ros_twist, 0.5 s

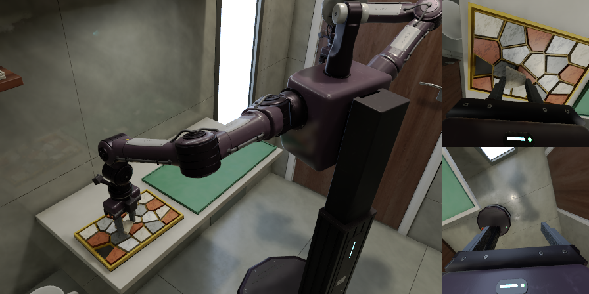R 355 -365 314, 0 0 -100, 0 -100 0, 110. L 240 632 61, 0 -1 -100, 40 -92 0, 43. Base. Camera -572 862 908, 67 -48 -56, -56 -82 3

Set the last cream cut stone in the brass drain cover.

right_twist: {linear: {x: 0.000, y: 0.001, z: 0.000}, angular: {x: 0.00, y: 0.00, z: 0.00}}
right_gripper: {position: 0.110}
left_twist: {linear: {x: -0.049, y: 0.145, z: -0.022}, angular: {x: -0.01, y: 0.00, z: -0.27}}
left_gripper: {position: 0.034}
cmd_vel: {linear: {x: 0.000, y: 0.000}, angular: {z: 0.000}}
